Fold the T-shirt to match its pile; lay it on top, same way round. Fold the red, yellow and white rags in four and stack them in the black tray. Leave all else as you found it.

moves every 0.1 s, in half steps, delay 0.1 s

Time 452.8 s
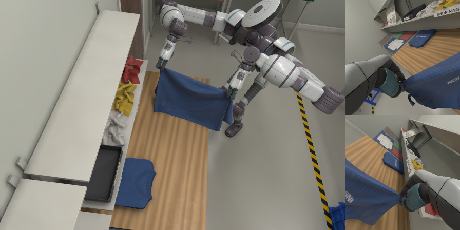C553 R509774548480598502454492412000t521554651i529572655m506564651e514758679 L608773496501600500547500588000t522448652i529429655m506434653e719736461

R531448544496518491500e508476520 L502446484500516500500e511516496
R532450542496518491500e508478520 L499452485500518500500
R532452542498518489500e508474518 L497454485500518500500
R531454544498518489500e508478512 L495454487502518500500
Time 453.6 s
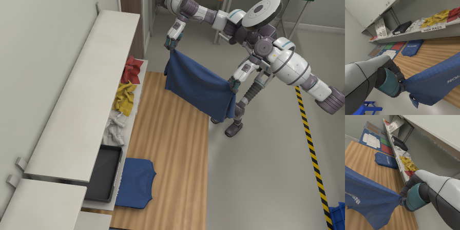C553 R524753567495600500431496427000t521555651i529572655m506563651e517748688 L606753490500600500569500573000t522448652i529429655m506434653e721739461

R526470532499516494500 L483472492500516500500
R521478525501512494500 L487480495500512500500
R515486518501508496500 L491486496500508500500
R506494508t503515494i500483494
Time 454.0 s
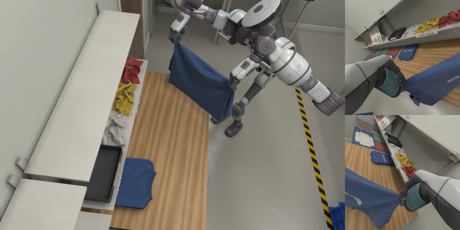C553 R529747574499600500424499435000t521555651i529572655m506563651e518746689 L603747488500600500576500565000t522448652i529429655m506434653e719739460

Rt502508497i500488496m500502501
R500500500500500498500t502505499i500490497m500503502 L500500500
R500498500
hold
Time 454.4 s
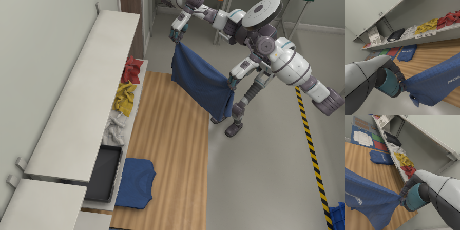C553 R529747574500600500423500436000t521554652i530572655m506565652e518745689 L602747488500600500577500564000t522448652i529429655m506434653e719739460

hold
Rt501507498
hold
R500498500
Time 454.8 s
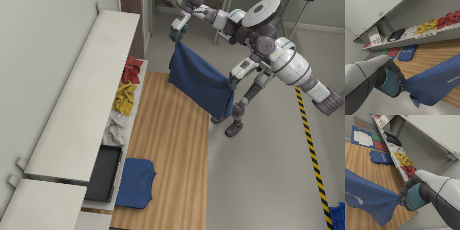C553 R529747574500600500423500436000t521554652i530572655m506565653e518745689 L602747488500600500577500564000t522448652i529429655m506434653e719739460

Rm500500501
hold
Ri499489497
hold
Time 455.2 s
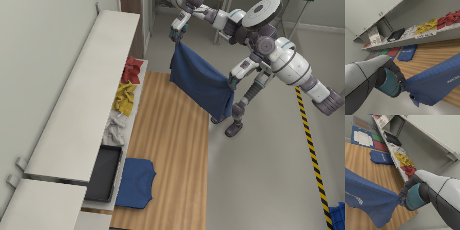C553 R529747574500600500423500436000t521554652i530572655m506565653e518745689 L602747488500600500577500564000t522448652i529429655m506434653e719739460

Rm500500499
Rt502508497i500489496m500499499
hold
Ri500489496
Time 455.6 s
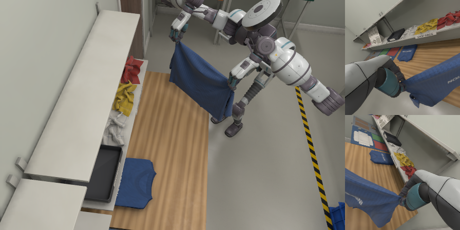C553 R529747574500600500423500436000t521553652i530571655m506564652e518745689 L602747488500600500577500564000t522448652i529429655m506434653e719739460

hold
hold
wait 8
B500501499
B500503498
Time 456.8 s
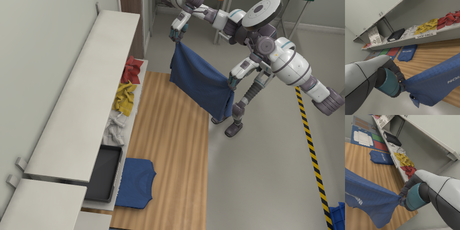C553 R529747574500600500423500436000t521553652i530571655m506564652e518745689 L602747488500600500577500564000t522448652i529429655m506434653e719739460

B500506496
B499508495
B499510493
B499511492
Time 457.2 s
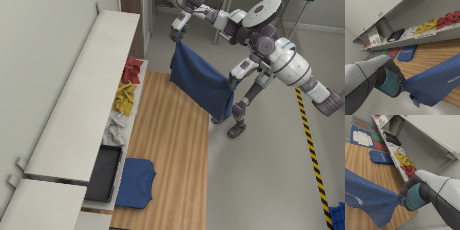C553 R530747574500600500423500437000t521553652i530571655m506564652e521745689 L602747487500600500577500563000t522448652i529429655m506434653e718739457

B500513491
B499515489
B499518488
B499520487
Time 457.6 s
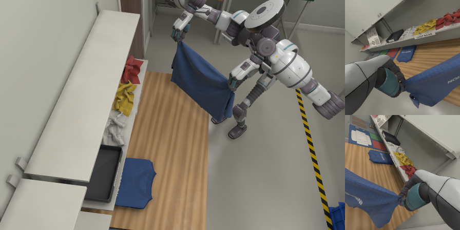C553 R532747575500600500421500439000t521553652i530571655m506564652e526745690 L602747485500600500579500561000t522448652i529429655m506434653e717739453

B499521485
B499523484
B499525483
R500500500 B499526482
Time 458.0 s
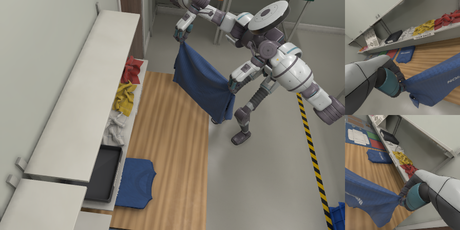C553 R537747574500600500418500442000t521553652i530571655m506564652e535745690 L602747482500600500582500558000t522448652i529429655m506434653e716739445

B499528480
B499530479
B498531478
B498532478
